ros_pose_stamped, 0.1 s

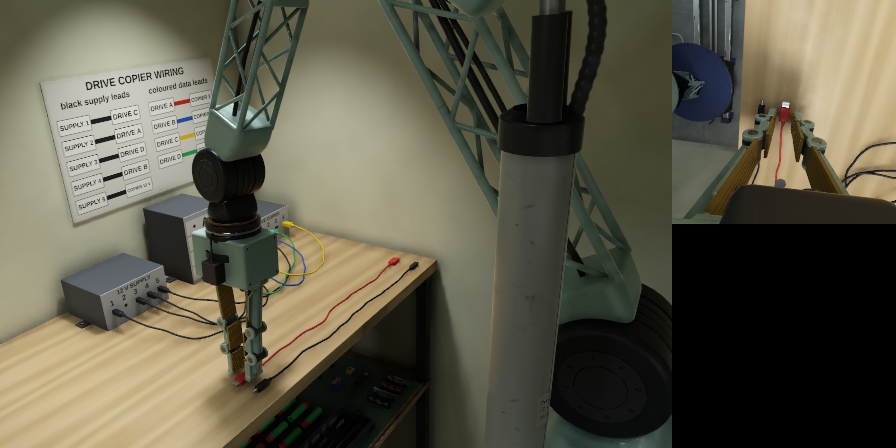R 515 278 36, -4 6 -100, 91 41 -1, 28. Base. Camera -292 537 613, 81 -46 -37, -51 -86 -5
pose: {position: {x: 0.5149, y: 0.2781, z: 0.0357}, orientation: {x: -0.543, y: -0.839, z: -0.014, w: 0.032}}
gripper: {position: 0.0281}
base: {forward: 0.0000, left: 0.0000, turn_left: 0.000}

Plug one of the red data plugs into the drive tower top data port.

pose: {position: {x: 0.5147, y: 0.2777, z: 0.0262}, orientation: {x: -0.543, y: -0.839, z: -0.017, w: 0.030}}
